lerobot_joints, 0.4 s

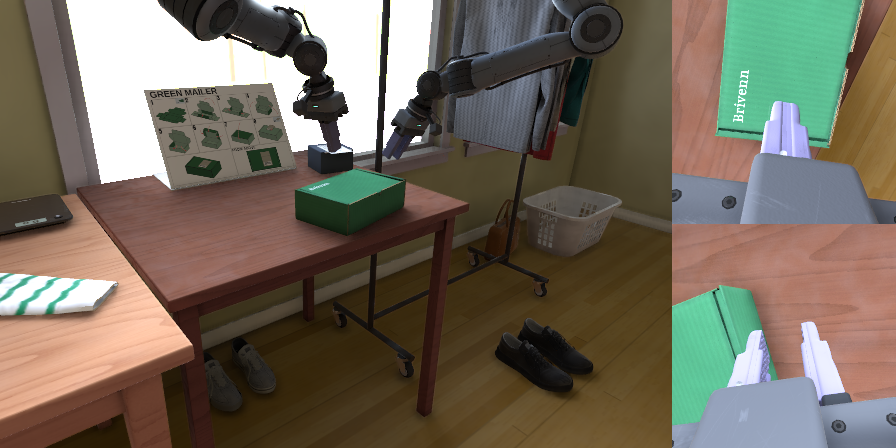R joints -45 5 -18 118 8 -47 11, 231 -121 121, 42 18 -89, -1 -98 -21, 30. L joints 15 51 -61 126 -64 -40 51, 208 129 185, -3 -31 -95, -99 -10 7, 0. Torso joints 693. Base. Camera -540 869 429, 65 -65 -39, -70 -71 1
{"right_j1.pos": -44.8, "right_j2.pos": 5.2, "right_j3.pos": -18.4, "right_j4.pos": 118.4, "right_j5.pos": 7.6, "right_j6.pos": -46.6, "right_j7.pos": 10.9, "right_grip.pos": 32, "left_j1.pos": 15.2, "left_j2.pos": 51.1, "left_j3.pos": -61.1, "left_j4.pos": 125.9, "left_j5.pos": -63.5, "left_j6.pos": -40.5, "left_j7.pos": 51.1, "left_grip.pos": 0, "t1.pos": 693.0, "forward.pos": 0.0, "left.pos": 0.0, "turn_left.pos": 0.0}

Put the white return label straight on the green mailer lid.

{"right_j1.pos": -42.1, "right_j2.pos": 8.0, "right_j3.pos": -23.6, "right_j4.pos": 114.9, "right_j5.pos": 18.3, "right_j6.pos": -38.9, "right_j7.pos": -2.0, "right_grip.pos": 32, "left_j1.pos": 15.2, "left_j2.pos": 51.1, "left_j3.pos": -61.1, "left_j4.pos": 125.9, "left_j5.pos": -63.5, "left_j6.pos": -40.5, "left_j7.pos": 51.0, "left_grip.pos": 0, "t1.pos": 693.1, "forward.pos": -0.1, "left.pos": 0.0, "turn_left.pos": 0.0}
